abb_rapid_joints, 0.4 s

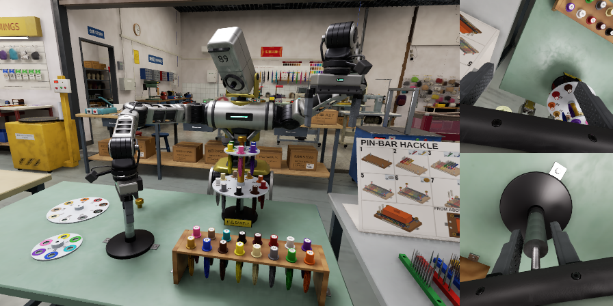R joints 94 35 -109 63 -79 77 -104, 565 -268 100, 0 0 -100, -76 -65 0, 38. L joints 130 40 -110 68 -65 108 -140, 490 290 395, 1 0 -100, 23 -97 0, 110. Torso joints 364. Base. Camera 1170 133 477, -95 -15 -26, -16 99 2
T_ROB_R: MoveAbsJ [94.3,34.8,-109.0,63.2,-79.2,76.9,-104.2], vmax, fine, tool0;
T_ROB_R: g_MoveTo 38.3;
T_ROB_L: MoveAbsJ [130.1,39.7,-109.6,68.2,-64.7,107.6,-139.5], vmax, fine, tool0;
T_ROB_L: g_MoveTo 110.0;
Set_torso [363.7];
Set_base [0.0,0.0,0.0];

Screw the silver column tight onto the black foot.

T_ROB_R: MoveAbsJ [92.6,35.2,-105.5,63.2,-81.7,78.5,-157.1], vmax, fine, tool0;
T_ROB_R: g_MoveTo 20.3;
Set_base [-0.1,0.0,0.0];
